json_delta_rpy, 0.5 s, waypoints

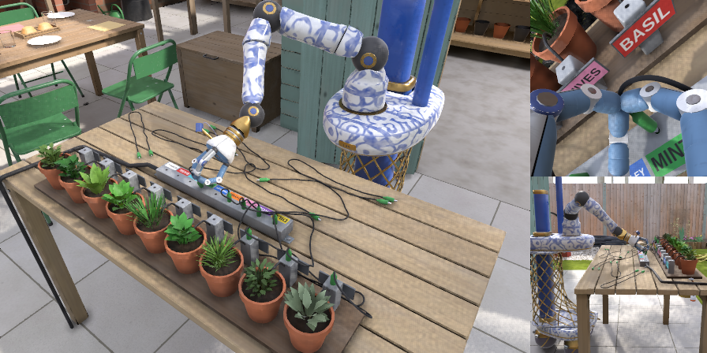R 636 -221 85, 88 -12 -47, -48 -33 -81, 0, tips 0 -6 134, 7 5 135, -7 4 133. Base. Camera 1229 480 736, -64 -49 -58, -60 80 -1

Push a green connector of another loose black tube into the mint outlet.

{"arm": {"position": {"x": -1.6, "y": -1.2, "z": -2.0}, "thumb": {"thumb_x": 0.0, "thumb_y": 7.7, "thumb_z": -5.2}, "index": {"index_x": -10.2, "index_y": -6.6, "index_z": -8.1}, "middle": {"middle_x": 8.2, "middle_y": -5.0, "middle_z": -6.5}}, "base": {"forward": 0.0, "left": 0.1, "turn_left": 0.0}}
